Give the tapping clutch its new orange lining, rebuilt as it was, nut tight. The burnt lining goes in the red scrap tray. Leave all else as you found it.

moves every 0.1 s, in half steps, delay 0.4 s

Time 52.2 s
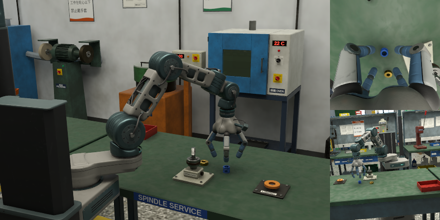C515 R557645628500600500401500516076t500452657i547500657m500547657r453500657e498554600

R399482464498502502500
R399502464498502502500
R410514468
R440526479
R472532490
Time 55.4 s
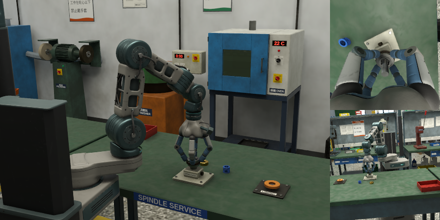C515 R523647616500600500402500518043t500469657i531500657m500532657r469500657e471541587

R507432519
R517448542
R528486571
R537518589
R540538599
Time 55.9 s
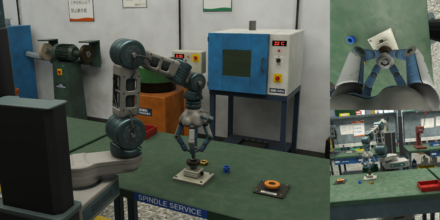C515 R523634616500600500402500518043t500469657i531500657m500532657r469500657e465540584

R538546599
R534558588
R528566572
R517560544
R507546519
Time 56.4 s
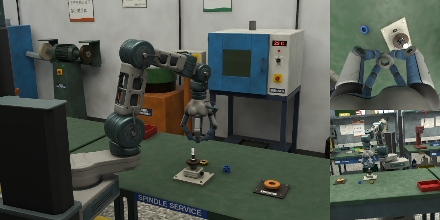C515 R530632635499600500402499518043t500469657i531500657m500532657r469500657e475543596

R502524502
hold
hold
hold
R502518500
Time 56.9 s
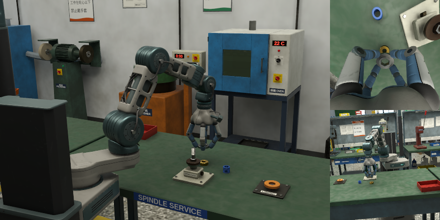C515 R536647650499600500402499518043t500469657i531500657m500532657r469500657e486550610

R502538500
R500554500
R500558500
R500546498
R500528498
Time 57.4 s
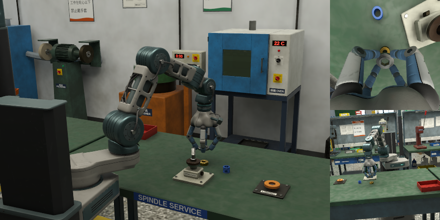C515 R537649650500600500402500518043t500469657i531500657m500532657r469500657e487550611

R500512498m499483494
hold
R500500500
Rm499483493
Rt500508497i488500495m499487495r513500495
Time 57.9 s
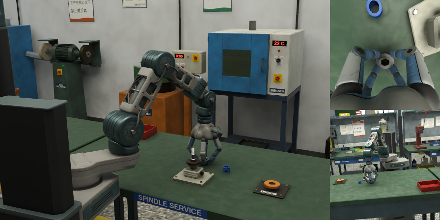C515 R537662650499600500402499518043t500469657i531500657m500532657r469500657e491554614

R498500500500504500500t500503499i496500499m500496499r504500499
Rt500499500i501500500m500501500r499500500
R500500502500504500500t500497500i503500500m500503500r497500500
R500494502t500495500i505500500m500505500r495500500
R500476500500498500500t500482500i518500500m500517500r483500500
R500452498500494498500t500483500m500517500r483500500
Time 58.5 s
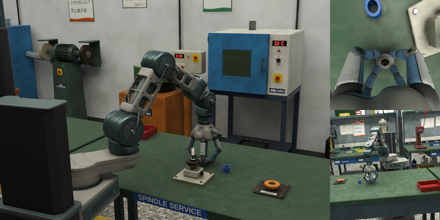C515 R537662650500600500402499520045t500469657i532500657m500532657r468500657e491554614

R499424496t500488500m500512500
R497400492
R493390479
R486394462
R476414437
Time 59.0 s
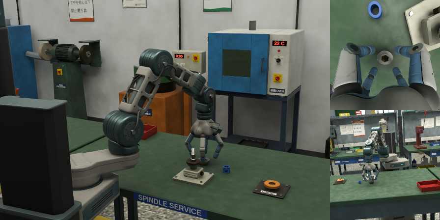C515 R537655650500600500402500518078t500451657i548500657m500548658r452500658e489552612

R466436416
R460464401
R459490395
R462512405
R469526422498500502500
